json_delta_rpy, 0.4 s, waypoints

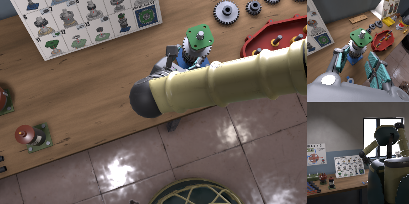R 621 -83 967, 43 -56 -70, -79 -61 0, 54. Base. Camera 377 84 1822, 19 -6 -98, -32 -95 0

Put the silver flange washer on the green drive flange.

{"arm": {"position": {"x": -43.3, "y": 32.4, "z": -66.8}, "rotation": {"roll": 0.1, "pitch": 0.2, "yaw": 28.4}}}
